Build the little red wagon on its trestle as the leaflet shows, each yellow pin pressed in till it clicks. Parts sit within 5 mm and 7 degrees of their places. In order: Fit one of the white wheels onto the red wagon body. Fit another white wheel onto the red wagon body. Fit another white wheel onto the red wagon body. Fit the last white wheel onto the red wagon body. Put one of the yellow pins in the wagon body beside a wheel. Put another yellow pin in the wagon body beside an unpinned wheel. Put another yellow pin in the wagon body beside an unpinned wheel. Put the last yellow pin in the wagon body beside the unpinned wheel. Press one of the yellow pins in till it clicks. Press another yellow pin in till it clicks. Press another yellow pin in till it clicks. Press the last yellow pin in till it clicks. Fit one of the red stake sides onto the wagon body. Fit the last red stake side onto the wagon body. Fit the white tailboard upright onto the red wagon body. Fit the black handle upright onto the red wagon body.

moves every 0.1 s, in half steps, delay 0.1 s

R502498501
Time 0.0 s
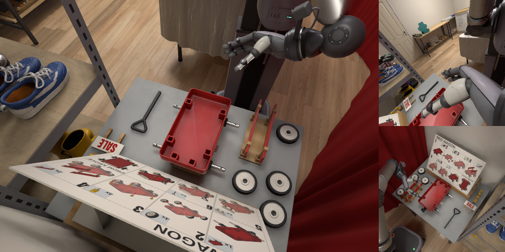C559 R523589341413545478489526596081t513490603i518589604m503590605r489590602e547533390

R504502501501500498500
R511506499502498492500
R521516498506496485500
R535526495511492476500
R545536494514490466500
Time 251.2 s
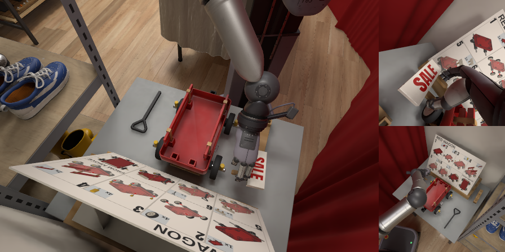C559 R532634295498600499474498403055t513506605i520573605m505573605r492536547e508549371

R567602477500468500500
R554586484499474498500
R538562490499482498500
R522536494498488499500
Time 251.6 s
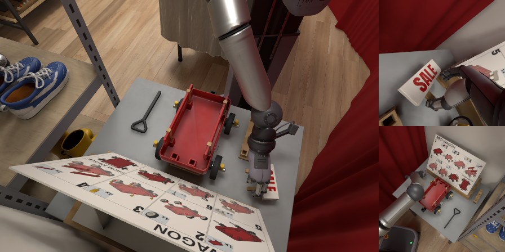C559 R545654290498600499496499400055t513506605i520573605m505573605r492536547e516561362

hold
hold
hold
hold
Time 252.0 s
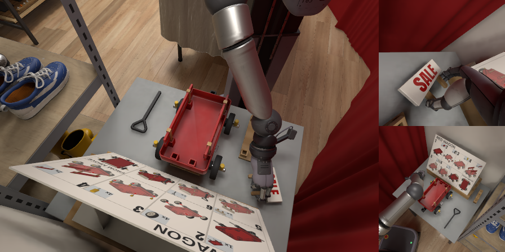C559 R547659289498600498501498400055t513506605i520573605m505573605r492536547e518564360

R501498502
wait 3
R500498500502500499500t500521498i500490500r500501500
R499500498505502495500
R499504498506502493500
R499506498506502493500
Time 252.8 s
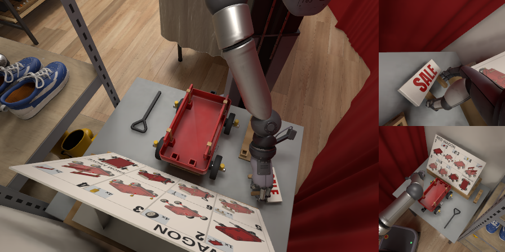C559 R547659289499600499501499400055t512506605i520573605m505573605r492536547e518564359

R500508500
R502510501
R501510502
R501508502t502521498m499489499
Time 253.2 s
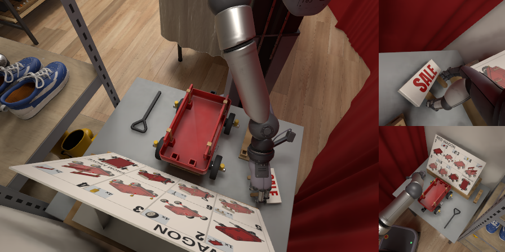C559 R547661289502600502500502400055t512506605i521573605m505573605r492537547e520564359

R501506502
hold
hold
R502498501
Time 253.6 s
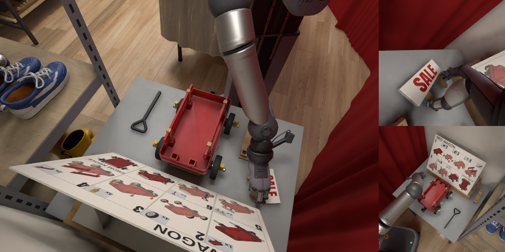C559 R547662289502600502500502400055t512506605i520573605m505573605r492537547e520566359

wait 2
Rt502516499i500492500m500492499
Rt500505500i500497500m500497500
Rt500499500i500501500m500501500
Rt499498500i500502500m500502500
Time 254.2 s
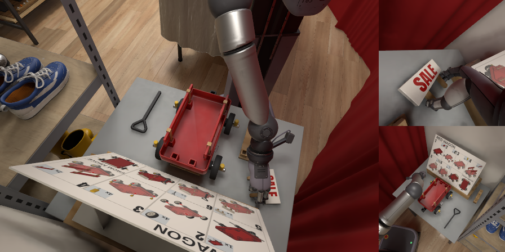C559 R547662289502600502500502400056t513505605i521573605m505573605r492537547e520566358

Rt500498500i500504500m500504500
Rt500497500i500504500m500504500
hold
Rm500502500
